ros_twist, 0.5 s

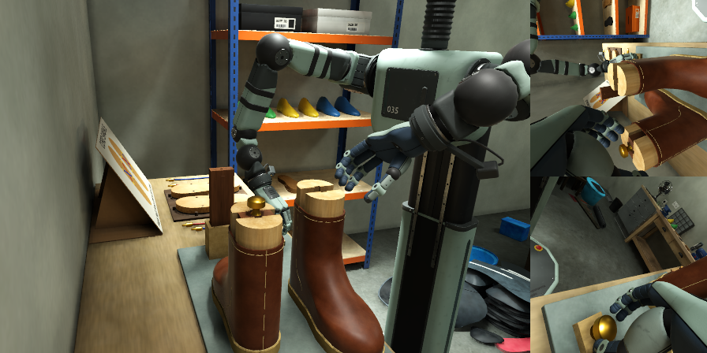R 394 -157 857, 0 0 -100, -16 99 0, 34, tips 13 17 104, 20 63 105, 5 63 105, -8 34 56. L 545 231 1123, 65 -18 -74, 33 94 6, 51, tips 13 -8 104, 18 -71 105, 3 -71 106, -10 -72 102. Base. Camera 987 601 1325, -56 -77 -32, -82 58 3

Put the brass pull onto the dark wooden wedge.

right_twist: {linear: {x: 0.000, y: -0.002, z: -0.014}, angular: {x: 0.00, y: 0.00, z: 0.00}}
right_gripper: {position: 0.038}
right_thumb: {thumb_x: 0.000, thumb_y: 0.000, thumb_z: 0.000}
right_index: {index_x: 0.000, index_y: 0.000, index_z: 0.000}
right_middle: {middle_x: 0.000, middle_y: 0.000, middle_z: 0.000}
right_ring: {ring_x: 0.000, ring_y: 0.000, ring_z: 0.000}
left_twist: {linear: {x: 0.000, y: -0.001, z: 0.000}, angular: {x: 0.00, y: 0.00, z: 0.00}}
left_gripper: {position: 0.051}
left_thumb: {thumb_x: 0.000, thumb_y: 0.000, thumb_z: 0.000}
left_index: {index_x: 0.000, index_y: 0.000, index_z: 0.000}
left_middle: {middle_x: 0.000, middle_y: 0.000, middle_z: 0.000}
left_ring: {ring_x: 0.000, ring_y: 0.000, ring_z: 0.000}
cmd_vel: {linear: {x: 0.000, y: 0.000}, angular: {z: 0.000}}
